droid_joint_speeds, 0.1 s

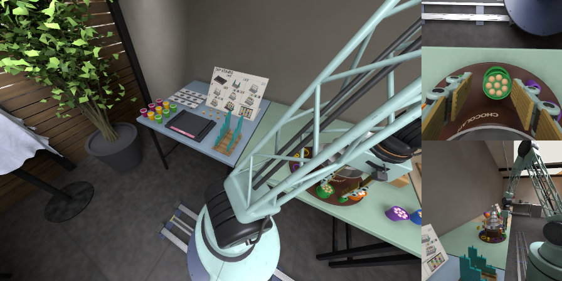R joints 132 22 138 0 20 -35, -298 -368 861, 0 0 -100, 99 -12 0, 68. Torso joints 14. Base. Camera 21 142 1443, 35 -59 -73, -86 -51 0

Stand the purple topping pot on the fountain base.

[0.34, -0.12, -0.23, 0.03, 0.32, -0.01, 0.61, 0.000, 0.000, 0.000, 0.00]
